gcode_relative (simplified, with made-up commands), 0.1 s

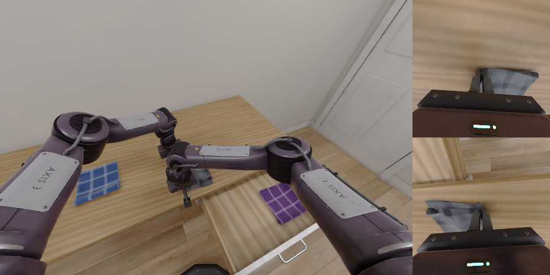R 470 98 839, 28 4 -96, -39 92 -7, 5. L 604 155 837, -8 -11 -99, 39 -92 7, 5. Base. Head 0 45. Camera 138 1 1483, 70 0 -71, 0 -100 0

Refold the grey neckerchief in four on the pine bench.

T1 G91 G1 X0.0 Y0.0 Z0.0 A0.0 B0.0 C0.0 S0.0
T2 G91 G1 X0.0 Y0.0 Z0.0 A0.0 B0.0 C0.0 S4.3
